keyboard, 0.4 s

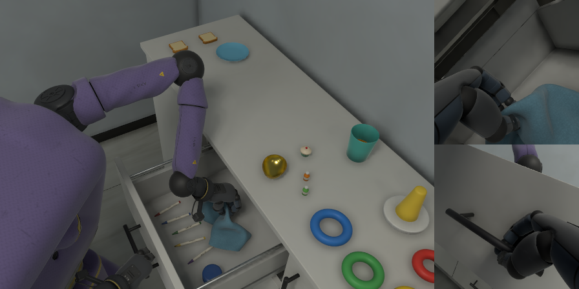R -199 953 462, 8 86 50, 71 -40 58, 0, tips 18 36 102, 26 43 106, 7 43 106. L 31 955 621, 14 99 5, -94 15 -32, 0, tips 16 -21 105, 26 -37 105, 7 -37 105. Camera 1026, 0 74 68, 100 1 0

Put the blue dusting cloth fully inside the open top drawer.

L> d3 f8 w3 x1
